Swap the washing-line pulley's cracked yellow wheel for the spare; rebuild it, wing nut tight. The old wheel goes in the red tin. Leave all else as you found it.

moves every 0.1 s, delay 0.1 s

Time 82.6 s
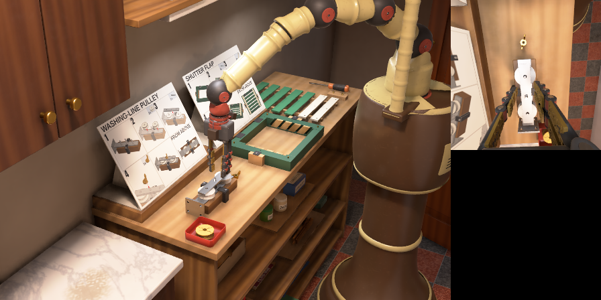C529 R499758690500600500586500449044e580628726

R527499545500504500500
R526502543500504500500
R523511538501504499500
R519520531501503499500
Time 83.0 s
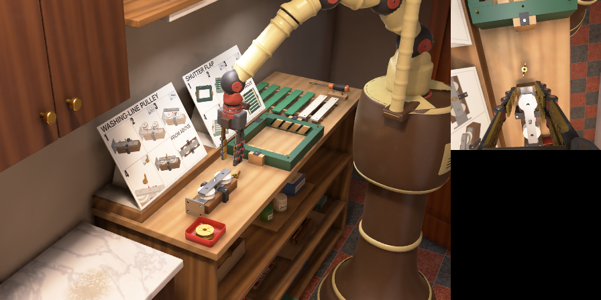C529 R509760709499600499583500444044e584619735

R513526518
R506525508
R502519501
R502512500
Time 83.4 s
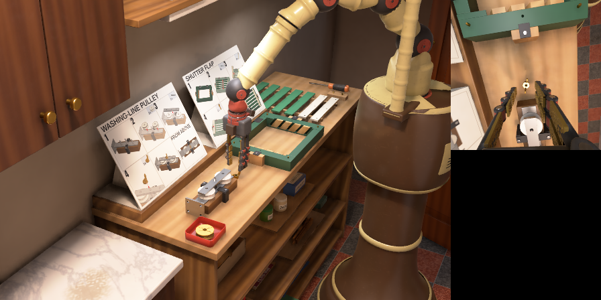C529 R512771714500600500582500443044e581625737

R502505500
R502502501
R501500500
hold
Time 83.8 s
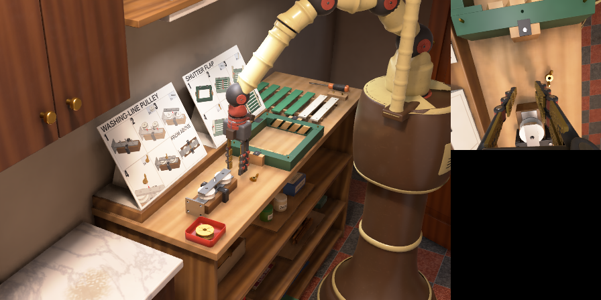C529 R512774714500600500582500443044e580626736

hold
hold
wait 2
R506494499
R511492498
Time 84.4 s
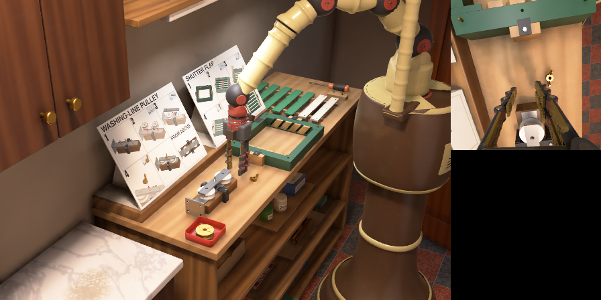C529 R512774714500600500582500443044e581626736

R522492495
R532496493
R530497492
R525499493
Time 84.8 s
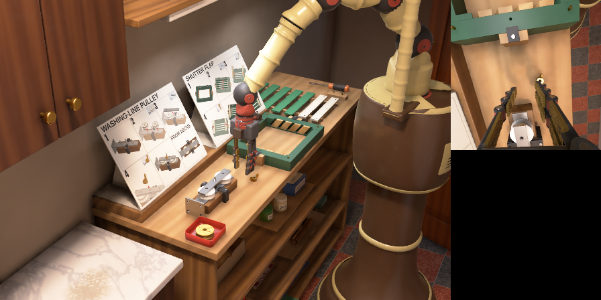C529 R522772711500600500582500443044e586620734

R517501495
R511503497
R507502499
R505501500
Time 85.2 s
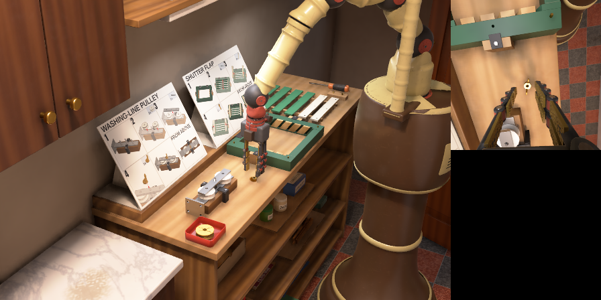C529 R528773709500600500582500443044e587619733

R503500500
hold
hold
hold
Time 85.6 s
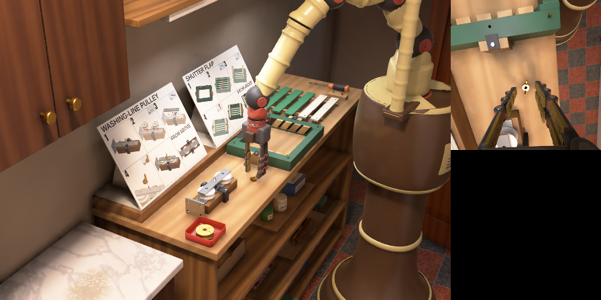C529 R528774709500600500582500443044e587619733

hold
hold
R501498500
hold
R501498500
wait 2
R501504500
R501510501
R501513501
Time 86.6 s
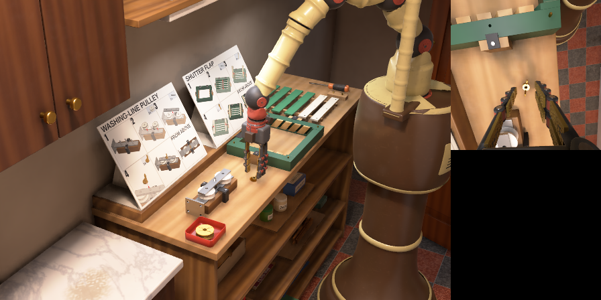C529 R528775709500600500582500443044e586621733

R501511500500501500460
R501507500500501501460
R502503500500500501460
hold
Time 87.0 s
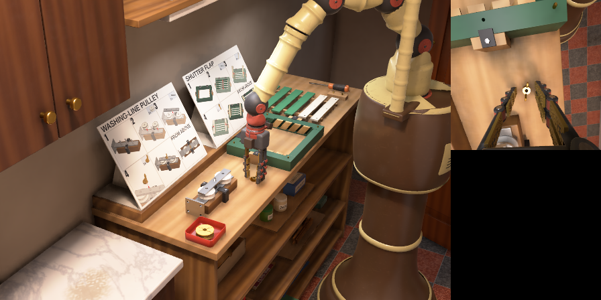C529 R528780709500600500582500442043e585624732

R502499500500500500460
hold
hold
hold
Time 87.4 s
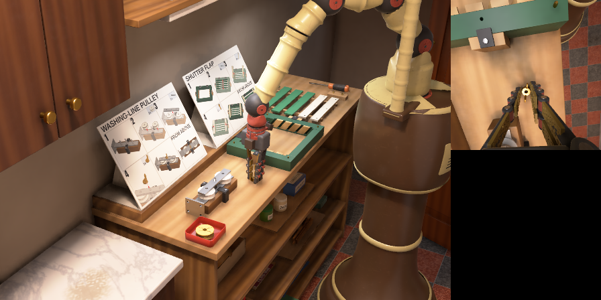C529 R528780709500600500582500442017e585625732

hold
hold
hold
R501491500
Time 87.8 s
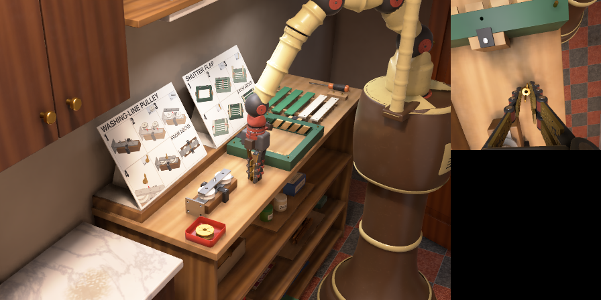C529 R528780709500600500582500442016e585625732

R501483500
R500469499500498500500
R499458498500496500500
R493453494500489500500
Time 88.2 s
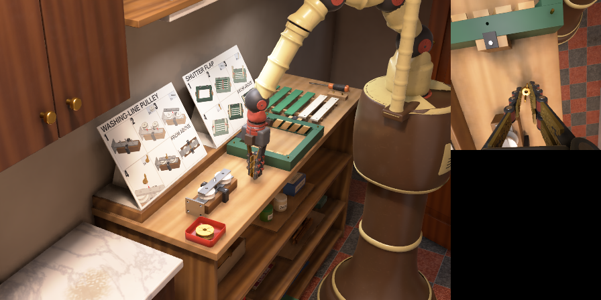C529 R528772709499600500583500444016e589616733

R488457489500482499500
R482471484501475499500
R478485481500470500500
R477495480500468500500
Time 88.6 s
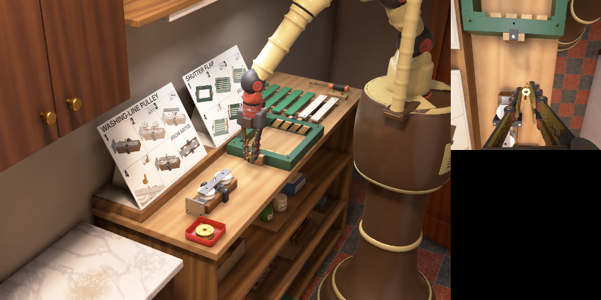C529 R522757704500600500596500471016e590613732

R476497481500468501500
R478497481500468501500
R478497481499468501500
R478498481499467501500
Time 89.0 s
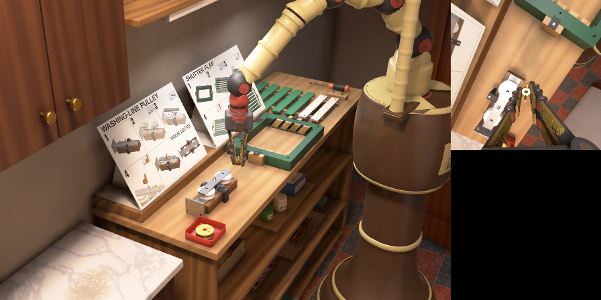C529 R511756695501600500598499518016e585620728

R478498481499467501500
R478498481500468501500
R478498481500469501500
R481500483499472501500
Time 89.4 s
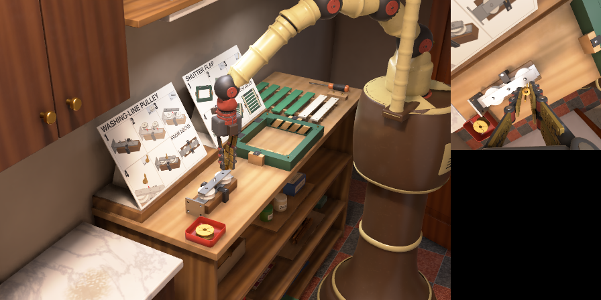C529 R501756687500600500578499562016e580629724

R485501486499477501500
R490502491500484501500
R494502494500490501500
R498503497500495500500
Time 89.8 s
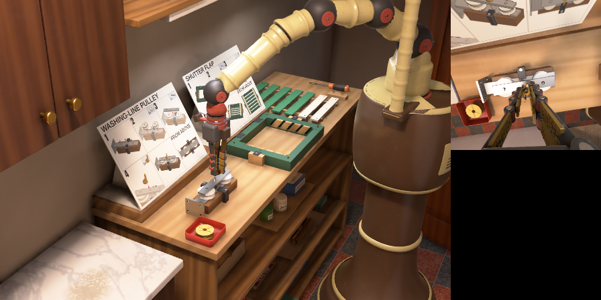C529 R494758681500600500556500583016e577636721

R500501499499498500500
hold
R502498501500500501500
R502498500
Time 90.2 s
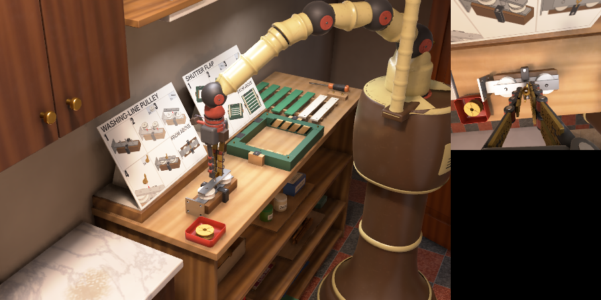C529 R493759681500600499553500585016e577637721

hold
hold
hold
R502499501
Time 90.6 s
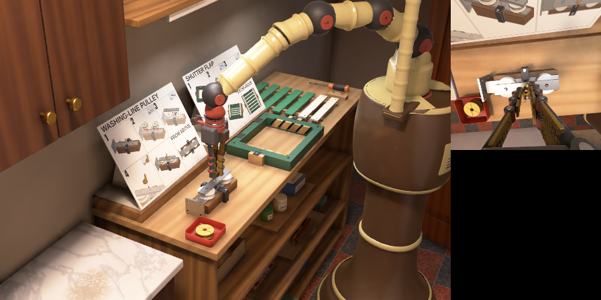C529 R493759680500600500553500585016e577637721

R502501501
R502503500
R502504500
R502503500
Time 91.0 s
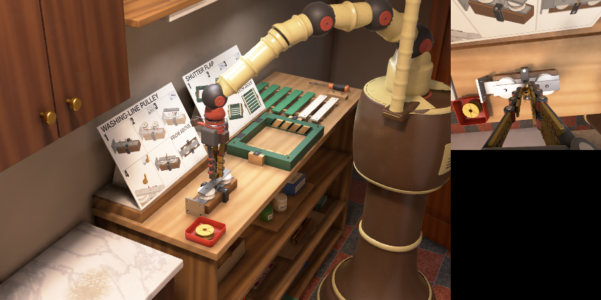C529 R493761680500600500553500585016e577639721

R502501500
R502500501
R502500500
hold
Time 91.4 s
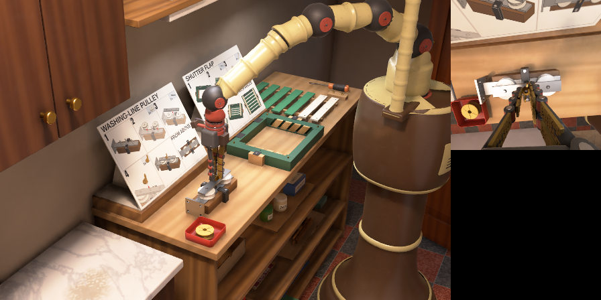C529 R493762680500600500553500585016e576639721

R502498500
hold
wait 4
R502498501500515500500
R502499501500531500500
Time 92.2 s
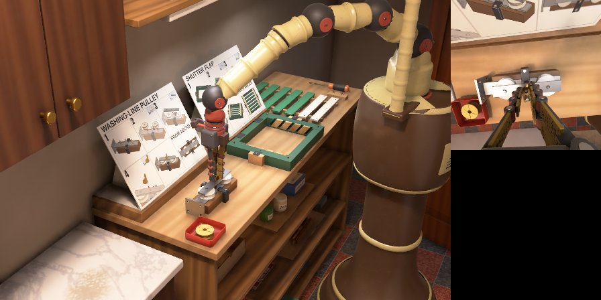C529 R493762680500600500555500583016e577639721

R502499501500543500500
R502499501500551500500
R502499501500555500500
R502499501500555499500
